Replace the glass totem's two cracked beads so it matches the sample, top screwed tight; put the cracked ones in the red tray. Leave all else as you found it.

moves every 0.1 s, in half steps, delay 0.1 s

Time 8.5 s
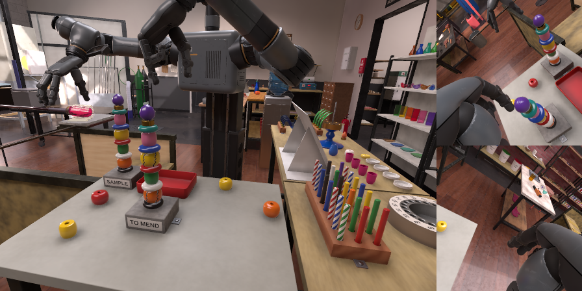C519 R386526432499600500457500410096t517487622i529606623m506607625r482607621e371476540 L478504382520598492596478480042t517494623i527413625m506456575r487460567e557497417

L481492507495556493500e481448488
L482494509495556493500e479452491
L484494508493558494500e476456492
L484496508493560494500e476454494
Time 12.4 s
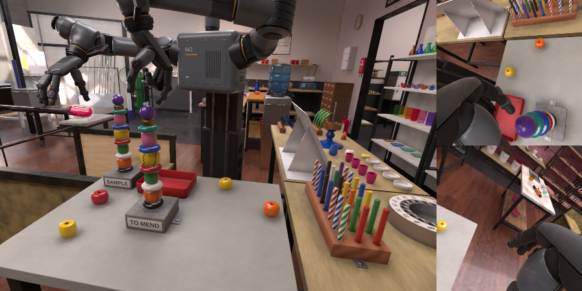C519 R386526432500600500457500410096t517487622i529606623m506607625r482607621e371476540 L462516389465591481429460442033t517487624i527420625m506456575r487460567e542468414

L502534499500516500500t499500500i500503500m500500499r500499500
L500532500500512500500t500503500i500498500m500500501r500500501
L500526500500510500500i501492501r500500501
L500522500500508500500i500495500
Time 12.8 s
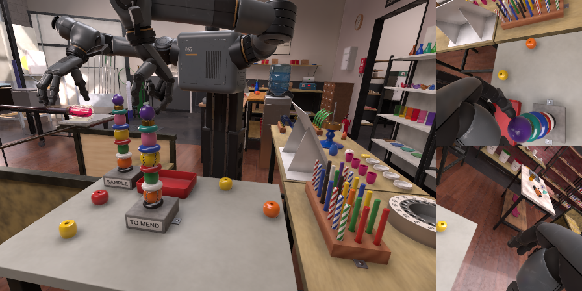C519 R386526432499600500457500410096t517487622i529606623m506607625r482607621e371476540 L462523389463591484423460450026t517483623i526425625m506456574r487459566e542472414

L502512499i500498500
L502504499
Li500501500
hold
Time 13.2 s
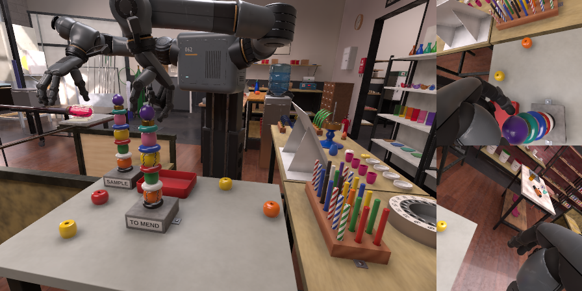C519 R386526432500600500457500410096t517487622i529606623m506607625r482607621e371476540 L462526389462592486421460453031t517486623i527420625m506456575r487460567e542473414

Lt500497500i500503500
Lt500495500i500505500
Li500505500
Lt500496500i500505500
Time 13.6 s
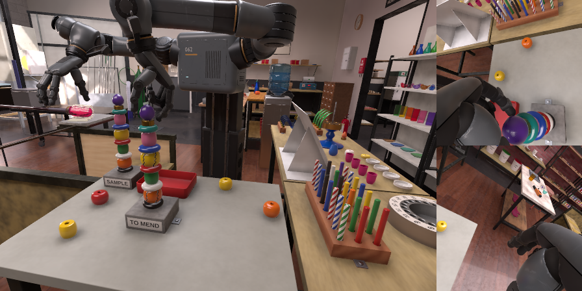C519 R386526432500600500457500410096t517487622i529606623m506607625r482607621e371476540 L462526389462591486421460453026t517483623i526424625m506456575r487460567e542473414

Lt500496500i500505500
Li500505500
Lt500497500i500505500
Lt500496500i500500499
Li499506499
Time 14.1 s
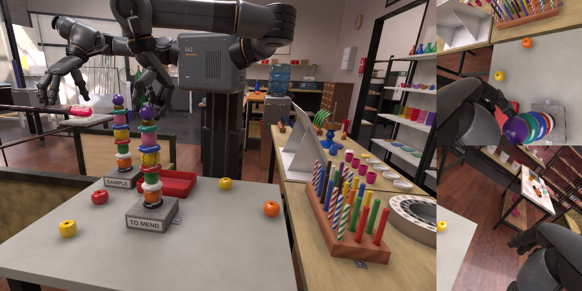C519 R386526432499600500457500410096t517487622i529606623m506607625r482607621e371476540 L462526389462591486421460453020t517479624i526429625m506456575r487460567e542473414

Lt501485497i499517495m500500497r500500498
Lt502477494i498526492r500500497
Lm500500497
Lt503475493i498526491m500500497r500500497
L498498501500496500500t504473491i498528489m500500497r500500497
L498498501500490500500m500500497
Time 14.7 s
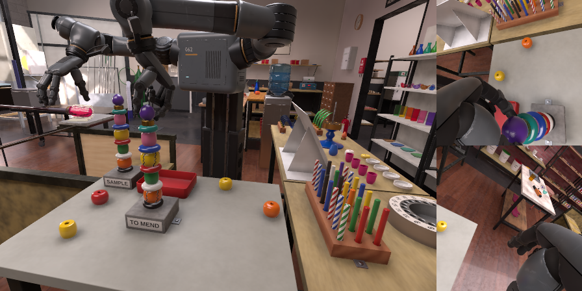C519 R386526432499600500457500410096t517487622i529606623m506607625r482607621e371476540 L463526389462591486422460453017t516477623i526431625m506456571r487460564e542473414

L499498503500480500500m500500497r500500497
L497498503500470500500t505477493i498526491m500500497e498492501
L496498506500456500500t505484497i498519495m500500497r500500497
L494498507500442500500t506488498i499515496m500500497r500499497
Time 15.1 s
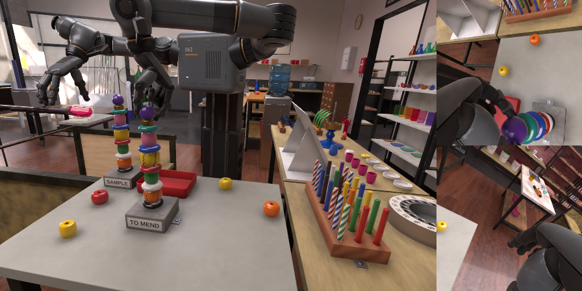C519 R386526432499600500457500410096t517487622i529606623m506607625r482607621e371476540 L462526389465591480429460442016t514476623i526431625m506456567r487460560e542473414

L491498505500418500500t506489498i499514496m500500497
L491498503498398501500m500499498e506496500
L489498500498390501500t503487497r500499499e506492500
L491498499500390500500t502485497i498515496r500498499e511494500
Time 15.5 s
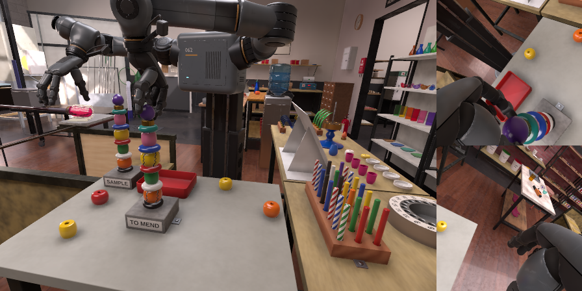C519 R386526432499600500457500410096t517487622i529606623m506607625r482607621e371476540 L462526389478591466465460415018t517478623i526431625m506456564r487459557e543472414

L490498497501388502500t502484496i499516495e515496501
L492498496500388500500t503482496i499518495e513488501
L494498496500388500500t503480495i498520494
L493498494500388500500t504477494i498523492
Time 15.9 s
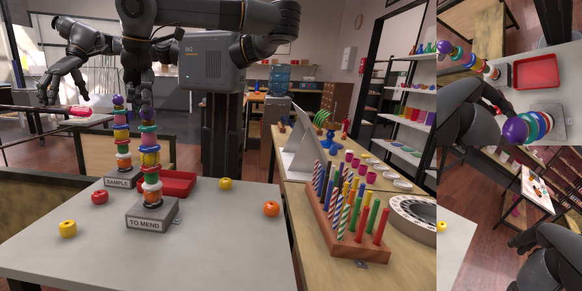C519 R386526432499600500457500410096t517487622i529606623m506607625r482607621e371475540 L461526388515591462547460422018t516478623i525431625m506455564r486457556e545471414

L495498493498388501500t505474493i498525491
L497496493498388501500t506471491i498527489e514484503
L500496494498388501500e512480504
L502496493498388501500
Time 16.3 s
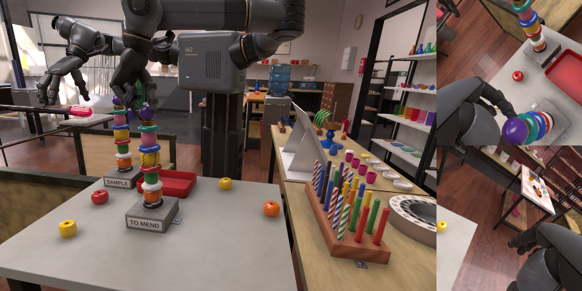C519 R386526432499600500457500410096t517487622i529606623m506607625r482607621e371476540 L461526387538591485590459483018t515478623i525432625m506455564r486457556e548468414

L502496495500388500500
L504496494500388500500e501486502
L505496496498388501500
L506496498497388499500e494484502
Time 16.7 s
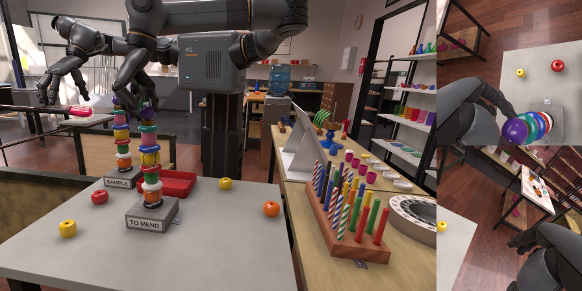C519 R386526432499600500457500410096t517487622i529606623m506607625r482607621e371476540 L462526386537591519573459555017t514478623i525432625m506455564r486457556e550466415

L506496500497388499500
L507496502499388498500
L506496504500388500500t509471491e487492500
L507496506499388498500
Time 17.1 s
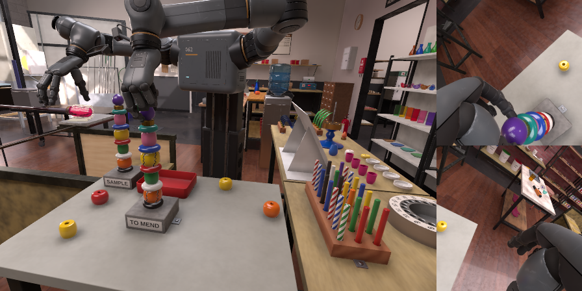C519 R386526432499600500457500410096t517487622i529606623m506607625r482607621e371476540 L463526386511591540508459591017t514477623i525432625m506455564r486457556e549464415

L505496507499388498500e481490501
L503496507499392498500e481492501
L501496508499408498500e483494500
L500496506499432498500
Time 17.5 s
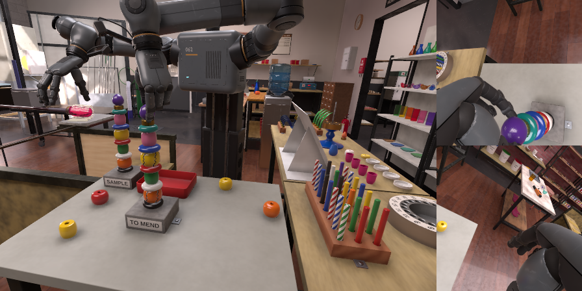C519 R386526432499600500457500410096t517487622i529606623m506607625r482607621e371476540 L464526388478591535439459568017t514477623i525432625m506455564r486457556e546462415

L499496503499462498500t509473491
hold
hold
hold
